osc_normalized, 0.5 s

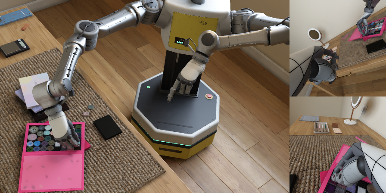R 809 -401 44, -14 41 -90, 96 28 -2, 0, tips 17 40 135, 17 61 136, 7 47 78, -11 44 69. L 597 -29 183, 16 -8 -98, -89 41 -18, 0, tips 27 -85 102, 31 -118 131, 6 -44 71, -10 -41 63. Camera 1711 -99 1319, -68 -4 -73, -14 99 8

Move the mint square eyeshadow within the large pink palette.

[0.001, -0.006, 0.052, 0.002, 0.001, 0.013, 1.00, 0.000, 0.000, 0.000, 0.000, 0.000, 0.000, 0.000, 0.000, 0.000, 0.000, 0.000, 0.000, 0.000, 0.000, 0.000, 0.000, 0.000, 0.000, 1.00, 0.000, 0.000, 0.000, 0.000, 0.000, 0.000, 0.000, 0.000, 0.000, 0.000, 0.000, 0.000]
